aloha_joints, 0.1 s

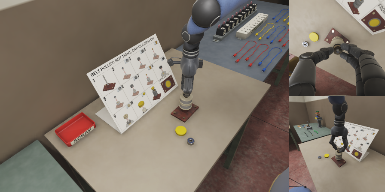R joints 146 39 -137 129 -60 28 -129, 590 -241 139, 1 0 -100, 47 -88 0, 19, tips 0 -21 176, 15 20 177, -15 20 177. Torso joints 540. Base. Camera 277 385 743, 49 -55 -67, -78 -62 -7
[2.554, 0.681, -2.384, 2.251, -1.050, 0.487, -2.243, 0.12, 0.000, -0.021, 0.176, 0.015, 0.020, 0.177, -0.015, 0.020, 0.177, 0.540, 0.000, 0.000, 0.000]

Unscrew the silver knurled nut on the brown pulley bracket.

[2.542, 0.696, -2.367, 2.252, -1.068, 0.484, -2.623, 0.03, 0.000, -0.017, 0.174, 0.015, 0.017, 0.176, -0.015, 0.018, 0.176, 0.541, 0.000, 0.000, 0.000]
